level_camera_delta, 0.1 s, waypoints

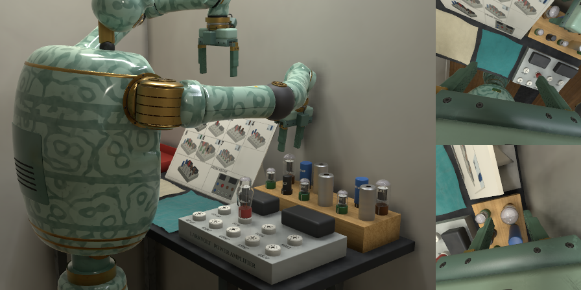R 213 436 1770, -11 98 14, 78 0 62, 56. L 0 209 1749, 1 100 0, 72 0 -69, 110. Base. Camera 624, 0 24 97, 100 0 0

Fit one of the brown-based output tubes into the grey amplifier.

R500513502500500500500 L500500499500500500500 B500500500
